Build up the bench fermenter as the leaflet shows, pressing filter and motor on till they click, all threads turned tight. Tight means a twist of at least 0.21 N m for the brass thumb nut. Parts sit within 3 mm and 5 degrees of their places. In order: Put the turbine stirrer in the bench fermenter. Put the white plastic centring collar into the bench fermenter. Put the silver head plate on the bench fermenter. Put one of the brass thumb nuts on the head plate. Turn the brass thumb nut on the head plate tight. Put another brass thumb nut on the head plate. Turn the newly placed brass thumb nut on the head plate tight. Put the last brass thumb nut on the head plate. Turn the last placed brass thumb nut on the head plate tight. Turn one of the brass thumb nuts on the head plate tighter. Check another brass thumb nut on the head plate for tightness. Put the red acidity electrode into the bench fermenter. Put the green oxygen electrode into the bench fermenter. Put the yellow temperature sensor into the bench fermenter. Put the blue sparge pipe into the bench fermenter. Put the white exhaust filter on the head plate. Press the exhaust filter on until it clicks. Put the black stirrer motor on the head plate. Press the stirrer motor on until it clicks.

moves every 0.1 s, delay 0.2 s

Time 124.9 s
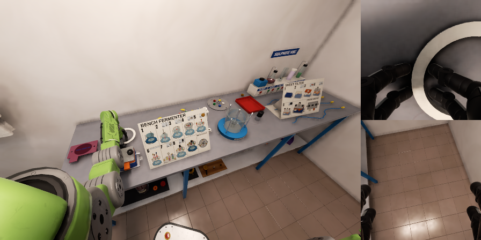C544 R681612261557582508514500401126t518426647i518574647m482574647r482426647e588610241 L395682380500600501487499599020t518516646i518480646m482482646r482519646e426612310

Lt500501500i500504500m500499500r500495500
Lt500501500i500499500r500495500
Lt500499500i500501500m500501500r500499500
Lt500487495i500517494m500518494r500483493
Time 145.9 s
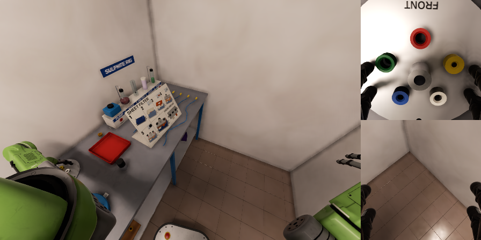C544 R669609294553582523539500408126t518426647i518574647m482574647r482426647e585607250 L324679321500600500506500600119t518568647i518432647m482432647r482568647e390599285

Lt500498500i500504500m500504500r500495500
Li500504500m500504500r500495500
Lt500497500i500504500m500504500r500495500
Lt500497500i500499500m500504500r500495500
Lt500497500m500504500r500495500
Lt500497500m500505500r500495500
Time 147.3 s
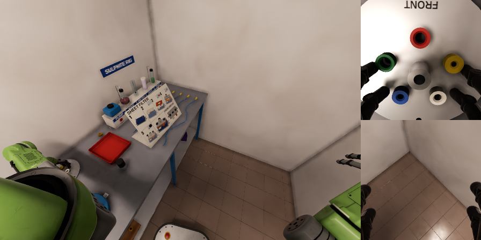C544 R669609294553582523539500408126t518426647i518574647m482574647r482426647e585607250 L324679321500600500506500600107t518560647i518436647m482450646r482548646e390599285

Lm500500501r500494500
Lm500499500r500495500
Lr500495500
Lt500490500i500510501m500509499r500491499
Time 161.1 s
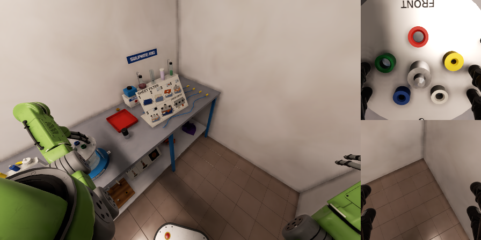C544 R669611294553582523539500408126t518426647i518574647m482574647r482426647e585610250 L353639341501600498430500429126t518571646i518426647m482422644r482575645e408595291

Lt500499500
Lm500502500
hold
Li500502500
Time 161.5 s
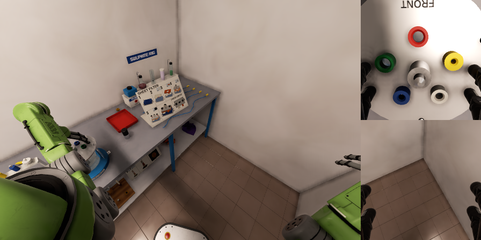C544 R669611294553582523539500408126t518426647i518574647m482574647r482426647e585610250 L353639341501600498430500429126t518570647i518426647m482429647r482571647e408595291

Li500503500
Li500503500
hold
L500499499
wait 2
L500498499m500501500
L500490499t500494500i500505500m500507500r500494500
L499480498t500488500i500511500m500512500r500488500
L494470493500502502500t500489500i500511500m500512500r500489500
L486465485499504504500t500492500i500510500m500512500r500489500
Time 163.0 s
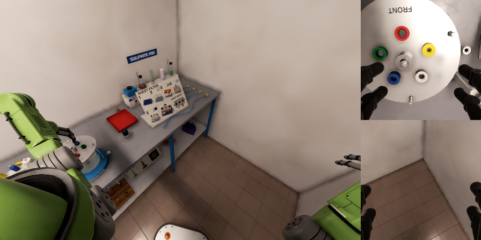C544 R669611294553582523539500408126t518426647i518574647m482574647r482426647e585610250 L345623333495600496424494435093t518556647i518446647m482449647r482553647e404583289

L474503468492509503500t500492500i500511500m500512500r500488500
L484514478494505502500t500491500i500511500m500512500r500488500
L493513488497503501500t500491500i500512500m500512500r500488500
Lt500491500i500512500m500505500r500489500
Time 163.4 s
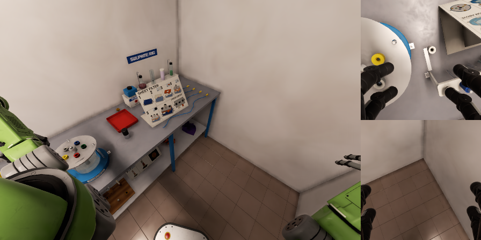C544 R669610294553582523539500408126t518426647i518574647m482574647r482426647e586610251 L333620319490599487417484447075t518549647i518458647m482461647r482541647e401579286

Lt500490500i500506500m500505500r500495500
Lt500488500i500505500r500496500
Lt500499500i500504499r500497499
Lt500489498i500520495m500518495r500481495 B500502499
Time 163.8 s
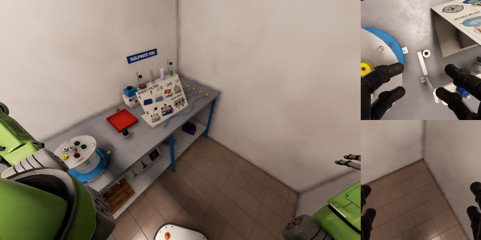C544 R669611294553582523539500408126t518426647i518574647m482574647r482426647e585610251 L331624316489598484415482450049t518536647i518470647m482471647r482529647e400582285

Lt500496500i500501500m500501500r500499500 B500509496
Lt500490498i500510497m500510497r500490497 B500519491
Lt500500501i500491502m500492502r500509502 B500529486
B499538482
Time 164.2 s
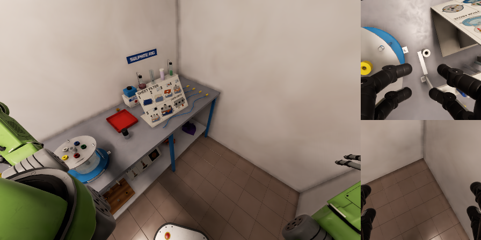C544 R668611294552582523539500408126t518426647i518574647m482574647r482426647e583610251 L331623316488598484415482450030t518527646i518480645m482480645r482520645e398582286

Lm500492502 B499546479
B500552477
B501556475
B501559473
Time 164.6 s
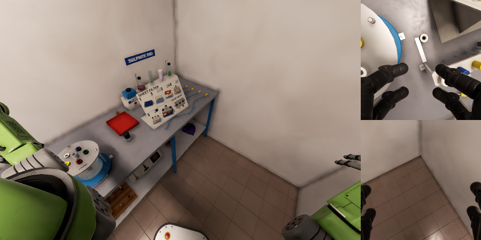C544 R668611294553582523539500408126t518426647i518574647m482574647r482426647e582610251 L331623316489598484415482450036t518527647i518474647m482474646r482526646e397582287

B500560472
B500559473
B500556474
B500551476
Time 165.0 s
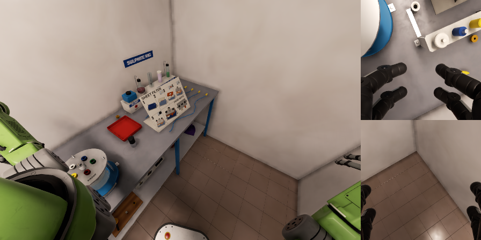C544 R669611294553582523539500408126t518426647i518574647m482574647r482426647e583610250 L331624316489598484415482450037t518527647i518473647m482473647r482527646e398582287

B500545479
B500538483
B500529487
B500519491
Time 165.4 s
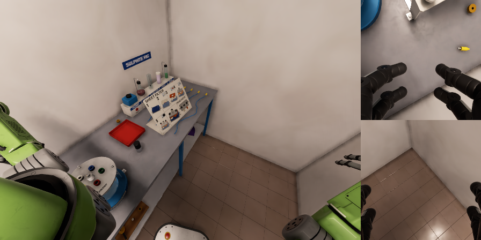C544 R669610294553582523539500408126t518426647i518574647m482574647r482426647e587610251 L332624316489598484415483450037t518527647i518473647m482473647r482527646e402582285

B500509495
hold
hold
hold
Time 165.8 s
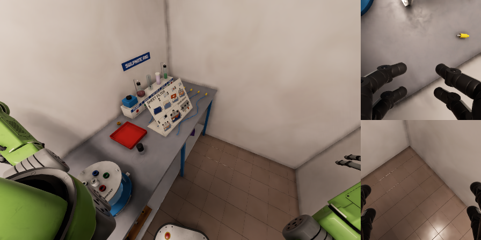C544 R670610293553582523539500408126t518426647i518574647m482574647r482426647e587610250 L332624316489598484415483450037t518527647i518473647m482473647r482527646e402582285

hold
hold
hold
hold
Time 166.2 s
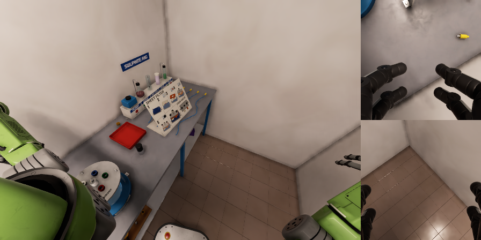C544 R669611294553582523539500408126t518426647i518574647m482574647r482426647e585610251 L331623316489598484415482450037t518527647i518473647m482473647r482527646e400582285

hold
hold
L497503491498502500500
L490509483496504500500
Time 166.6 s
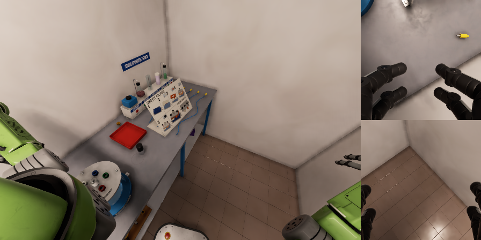C544 R669610294553582523539500408126t518426647i518574647m482574647r482426647e586610251 L331624316489598484415482450037t518527647i518473647m482473647r482527646e401582285

L482516471494507500500
L477520462492509500500
L476525454490510499500
Re500499500 L476526449489510499500e490518487
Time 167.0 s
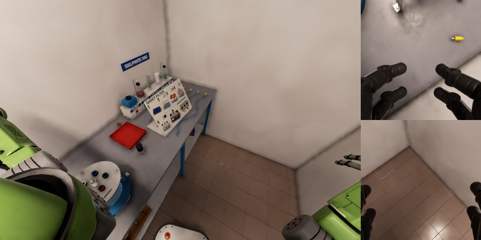C544 R669611294553582523539500408126t518426647i518574647m482574647r482426647e585610250 L327627310488597480413480456037t518527647i518473647m482473647r482527646e399583283

L478527447488511497500
L480526446487511496500
L482526445487510495500
L484527444488510494500
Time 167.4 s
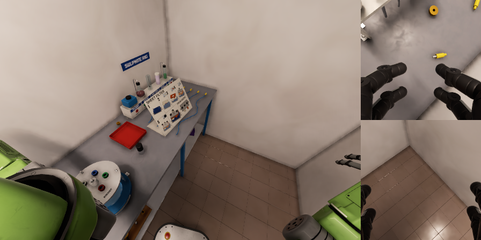C544 R669610294553582523539500408126t518426647i518574647m482574647r482426647e585609251 L316639286488593465406478475037t518527647i518473647m482473647r482527646e393589276

L486527444488510492500
L489526444489509491500
L491523448490508491500
L494521453491507492500
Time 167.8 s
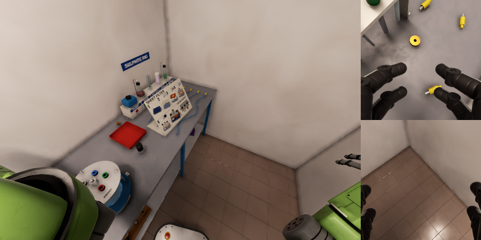C544 R669610294553582523539500408126t518426647i518574647m482574647r482426647e585609251 L310649266491587452402485490037t518527647i518473647m482473647r482527646e389592272

L496516463493506493500
L498512472495504495500
L499505484497502498500
hold
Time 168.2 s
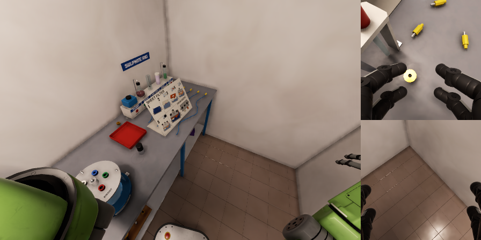C544 R669610294553582523539500408126t518426647i518574647m482574647r482426647e586609251 L308659246497581442400498502037t518527647i518473647m482473647r482527646e383593266

L501499499
L501499500500500500500
hold
hold
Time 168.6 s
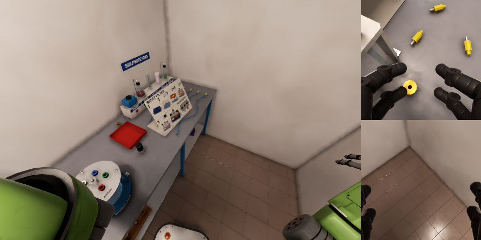C544 R669610294553582523539500408126t518426647i518574647m482574647r482426647e586609251 L307660242498580440400500503037t518527647i518473647m482473647r482527646e382593265

L501509499
L501517499
L503521499
L504520497
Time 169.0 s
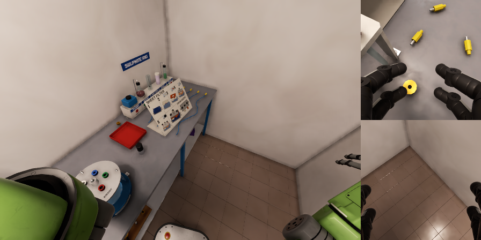C544 R669610294553582523539500408126t518426647i518574647m482574647r482426647e585609251 L307663242498580440400500503037t518527647i518473647m482473647r482527646e382594265

L510521494
L514518492
L512515493
L507512496
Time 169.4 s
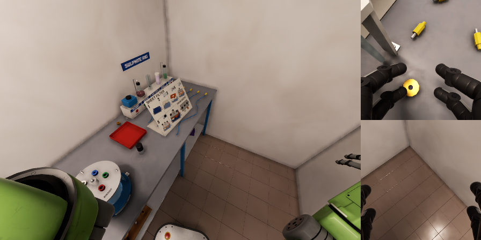C544 R669610294553582523539500408126t518426647i518574647m482574647r482426647e586609251 L310672241498580440400500503037t518527647i518473647m482473647r482527646e385600264

L503510498
L501509499
L500505499
hold
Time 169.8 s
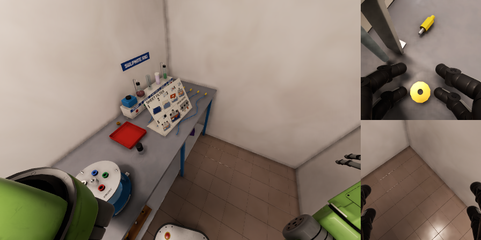C544 R669610294553582523539500408126t518426647i518574647m482574647r482426647e585609251 L312677240498580440400500503037t518527647i518473647m482473647r482527646e385603264

hold
hold
Lm500508502r500492502
Lm500514498r500486498
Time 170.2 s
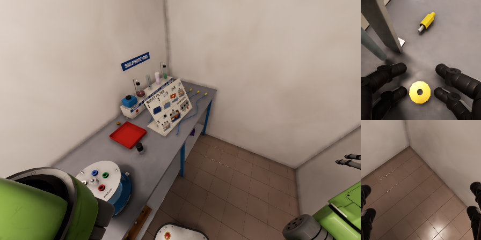C544 R669610294553582523539500408126t518426647i518574647m482574647r482426647e586609251 L312678239498580440400500503037t518527647i518473647m482473647r482527646e385603264

Lm500515497r500485497
Lm500517494r500483494
Lm500517494r500483494
hold
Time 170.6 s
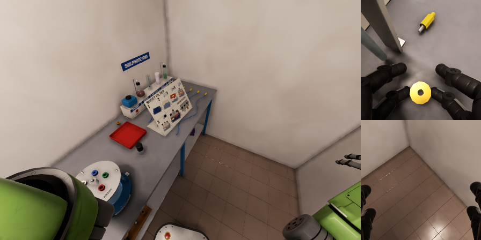C544 R669610294553582523539500408126t518426647i518574647m482574647r482426647e586609251 L313678239498580440400500503037t518527647i518473647m482480647r482520647e385603264

hold
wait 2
L499493500
L497487501
L493481504
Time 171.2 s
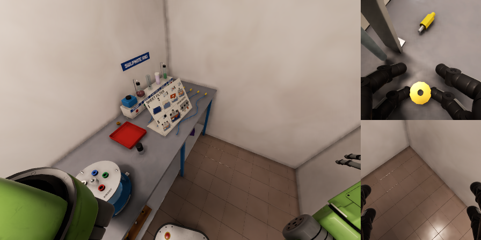C544 R669610294553582523539500408126t518426647i518574647m482574647r482426647e586609251 L312677240498580440400500503037t518527647i518473647m482480647r482519647e385602264

L489476506
L489470505
L493466503e500491502
L498463501e504495500
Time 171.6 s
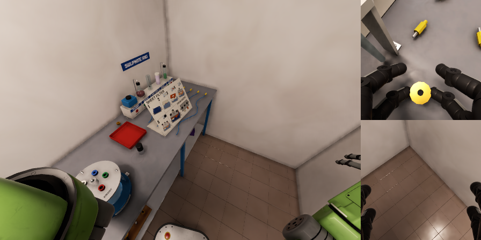C544 R669610294553582523539500408126t518426647i518574647m482574647r482426647e586609251 L308668242498580440400500503037t518527647i518473647m482480647r482519647e382597265

L502464500e504497499
L502475499e502497500
Le499499500
hold
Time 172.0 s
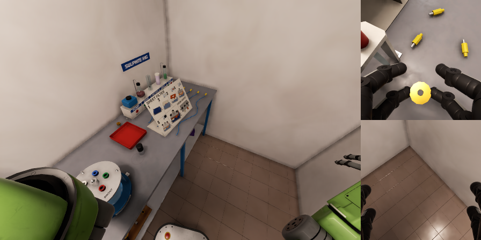C544 R669611294553582523539500408126t518426647i518574647m482574647r482426647e585610251 L308655242498580440400500503037t518527647i518473647m482480647r482519647e384597265

hold
hold
L501492499
L501484500500501500500
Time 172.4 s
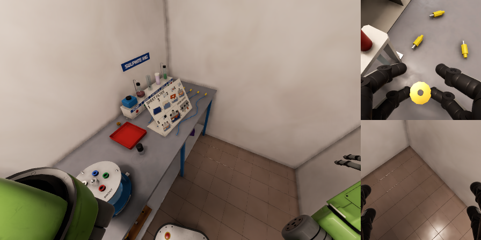C544 R669611294553582523539500408126t518426647i518574647m482574647r482426647e585610251 L308655242498580440400500503037t518527647i518473647m482480647r482519647e384596265

L501476503500503500500
L502473509500506500500
L502475518500510500500
L503482525500515500500
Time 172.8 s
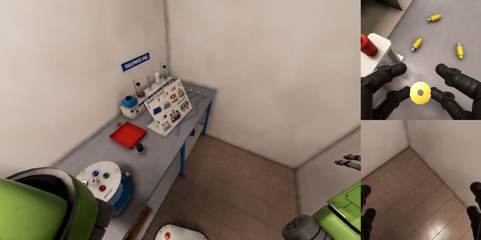C544 R669611294553582523539500408126t518426647i518574647m482574647r482426647e585610251 L308647244495580440400500508037t518527647i518473647m482480647r482519647e386594265

L504486529500517500500
L504488529500518500500
L504488529500518500500
L505489529500517499500
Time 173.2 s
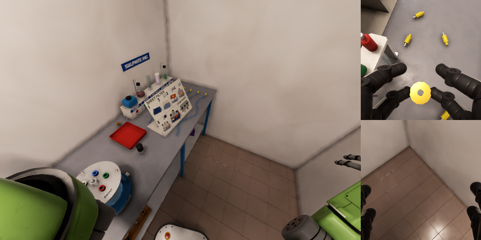C544 R669611294553582523539500408126t518426647i518574647m482574647r482426647e585610251 L308641255483580443404499528037t518527647i518473647m482480647r482519647e392596268

L505489528500517500500
Re500501500 L505490528500517500500e517502505
Re500502500 L506491528500518500500e517501505
L507490527500518500500
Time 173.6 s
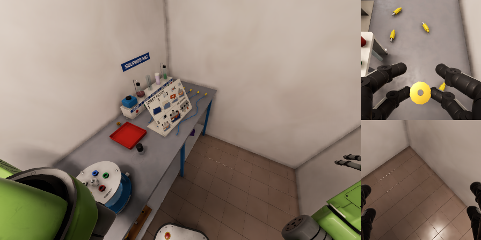C544 R669611294553582523539500408126t518426647i518574647m482574647r482426647e585610251 L309637267468580449415500552037t518527647i518473647m482480647r482519647e399598271

L507491527500517500500
L507491527500517500500
L508491527500518500500
L508491527500518500500
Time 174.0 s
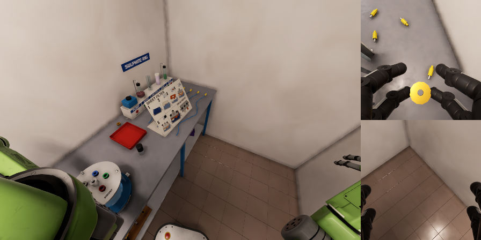C544 R669612294553582522539500408126t518426647i518574647m482574647r482426647e585611251 L311633280456580458431500572037t518527647i518473647m482480647r482519647e406600273

L508491527500517500500
L509491527500517500500
L510491527501518499500
L509491526501518499500
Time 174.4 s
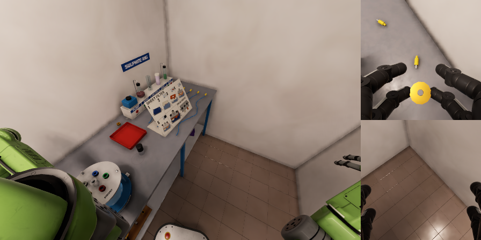C544 R669611294553582523539500408126t518426647i518574647m482574647r482426647e585611251 L315630294446579472455501589037t518527647i518473647m482480647r482519647e412602274

L510492526500518500500
L510493525500517500500
L506495515501510500500
hold
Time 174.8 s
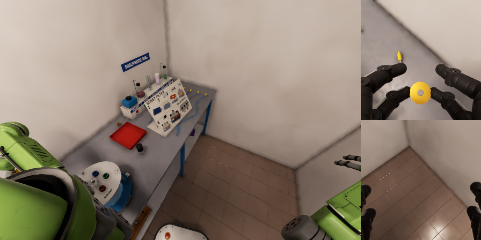C544 R669612294553582523539500408126t518426647i518574647m482574647r482426647e585611251 L319626306441580487480501598037t518527647i518473647m482480647r482519647e416602275

L500499499
L500499498500500500500
L500499499
B503497504
